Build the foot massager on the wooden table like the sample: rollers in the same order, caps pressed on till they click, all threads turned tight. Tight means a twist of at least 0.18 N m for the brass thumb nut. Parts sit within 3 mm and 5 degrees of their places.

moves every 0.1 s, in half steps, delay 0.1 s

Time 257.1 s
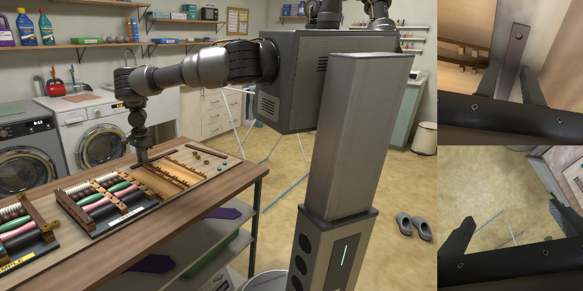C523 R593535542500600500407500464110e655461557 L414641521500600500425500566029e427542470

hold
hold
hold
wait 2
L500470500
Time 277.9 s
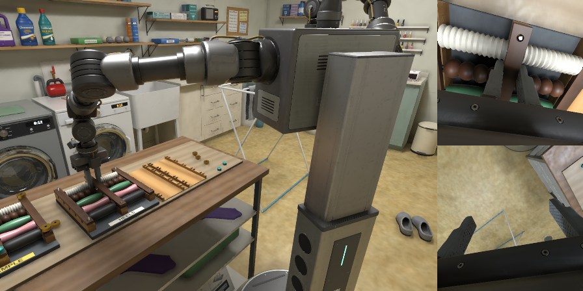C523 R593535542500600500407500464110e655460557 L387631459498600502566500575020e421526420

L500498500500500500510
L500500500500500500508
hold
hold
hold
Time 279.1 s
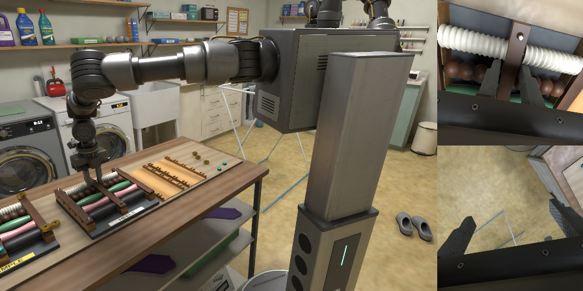C523 R593535542500600500407500464110e655460557 L387631459499600501566500575028e421526420

L535448509
L568458521498498498500
L596474527500494500500
L607488531500494500500
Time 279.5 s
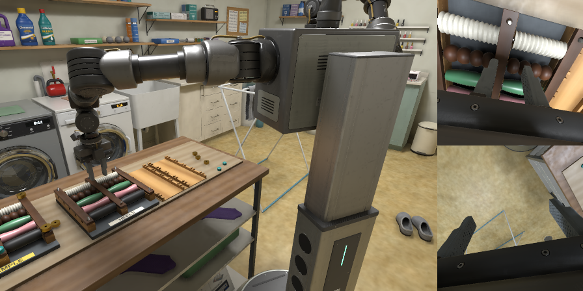C523 R593535542500600500407500464110e655460557 L395622462500600500565500576036e422523415

L613498532500494500500
L613500534500494498500
L609502532500494498500
L603500532500494498500
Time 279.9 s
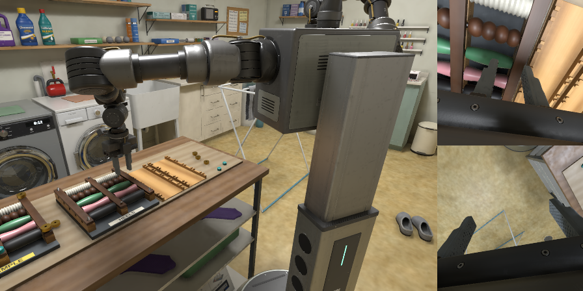C523 R593535542500600500407500464110e655460557 L417621468500600500562500578036e422524416

L585500525
L559500518500496500500
L531500510
hold
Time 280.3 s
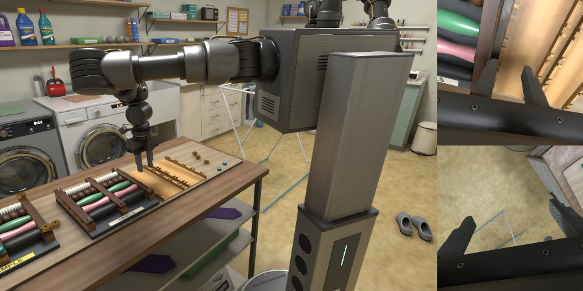C523 R594535542500600500407500464110e655460557 L433621473499600500560500580036e421525421

hold
hold
hold
L525500513
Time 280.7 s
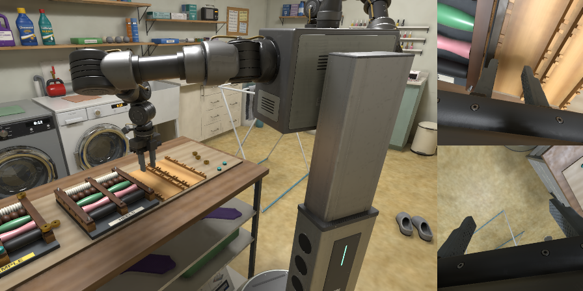C523 R593535542500600500407500464110e655460557 L433621473500600500559500580036e421525421

L553502528
L582502542500502500500
L596502549500504498500
L606502556
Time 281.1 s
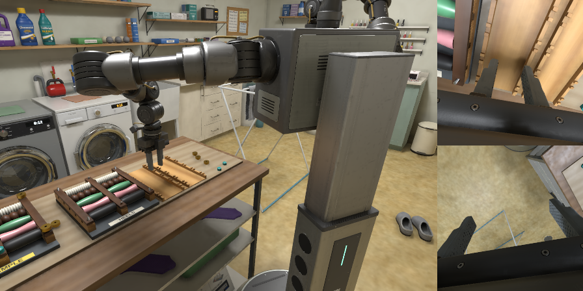C523 R593535542500600500407500464110e655460557 L444622479500600500560500580036e419529433

L604504556500504500500e505522624
L606504556500504500500e515510642
L606502556500504500500e524494652
L605502554500504500500e539486659
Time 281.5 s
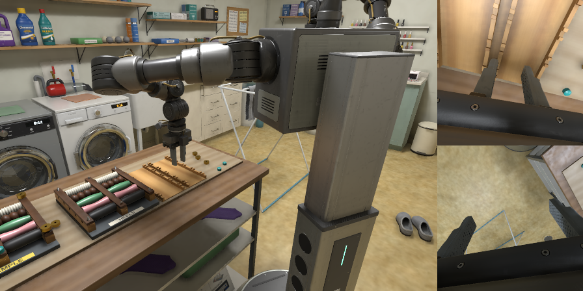C523 R593535542500600500407500464110e655460557 L465623490500600500562500578036e422531460

L605502554500504500500e555488658
L603502554500504500500e567500645
L605506554500504498500e578500637
L598520551500504498500e585504623
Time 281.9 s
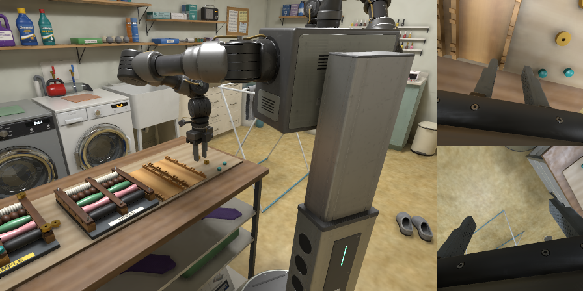C523 R593535542500600500407500464110e655460557 L486623501499600500564500576036e435530490

L585534546500504500500e580518600
L557544529
L527546513
L504530501
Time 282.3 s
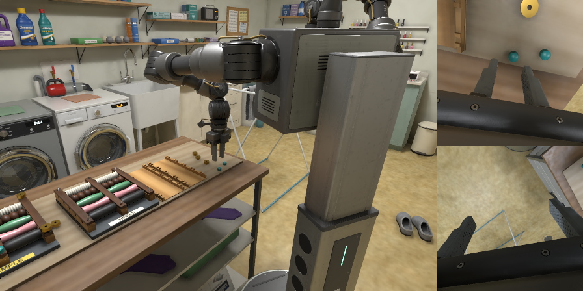C523 R594535542500600500407500464110e655460557 L501630509499600500566500575036e447535504

hold
hold
hold
L502500502
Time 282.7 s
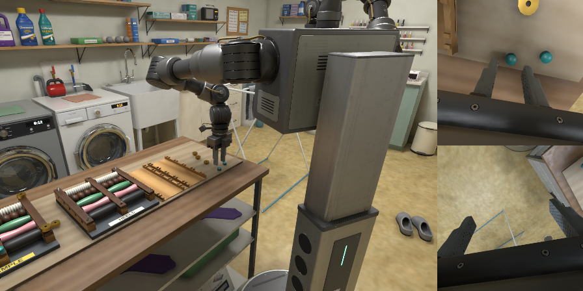C523 R593535542500600500407500464110e655460557 L501633509500600500566500575036e447537503

L502516502
L500544502
L498552500
L498536500
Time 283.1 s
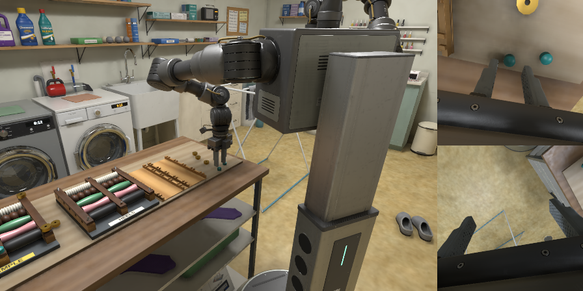C523 R594535542500600500407500464110e655460557 L501638509500600500566500575036e447542502

L500514500
hold
hold
L500500500500500500464
